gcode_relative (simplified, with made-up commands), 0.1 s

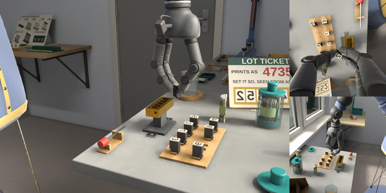R 638 78 134, 0 0 -100, -87 50 0, 11, tips 0 -18 176, 15 13 177, -15 18 179. Camera 669 -582 311, -16 94 -31, 99 16 -2

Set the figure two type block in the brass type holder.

G91 G1 X-5.3 Y9.2 Z-0.2 A0.3 B0.3 C9.3 S0.0
